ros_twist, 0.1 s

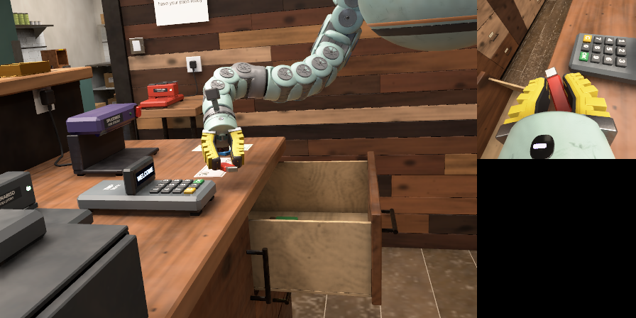R 140 460 274, -75 34 -57, 41 91 2, 21. Camera -638 874 513, 84 -48 -26, -51 -86 -8

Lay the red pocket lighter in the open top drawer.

twist: {linear: {x: -0.060, y: -0.071, z: -0.012}, angular: {x: 0.03, y: 0.06, z: -0.44}}
gripper: {position: 0.006}
